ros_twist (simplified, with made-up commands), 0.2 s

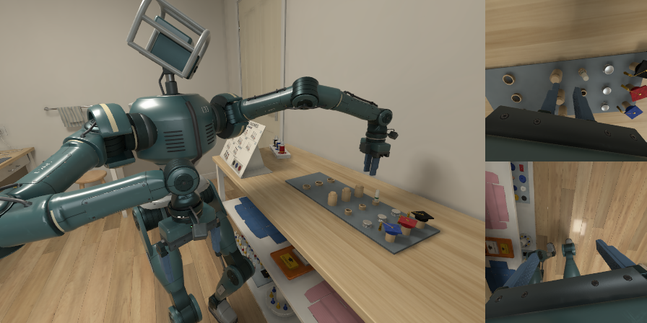R 379 -173 108, 0 0 -100, 0 -100 0, 110. L 496 546 133, -1 0 -100, 78 -63 0, 28. Base. Camera 750 -343 484, -70 62 -34, 68 74 -5

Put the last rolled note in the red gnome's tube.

right_twist: {linear: {x: 0.000, y: 0.000, z: 0.000}, angular: {x: 0.00, y: 0.00, z: 0.00}}
right_gripper: {position: 0.110}
left_twist: {linear: {x: 0.150, y: -0.074, z: -0.095}, angular: {x: 0.00, y: 0.00, z: 0.00}}
left_gripper: {position: 0.028}
cmd_vel: {linear: {x: 0.000, y: 0.000}, angular: {z: 0.00}}
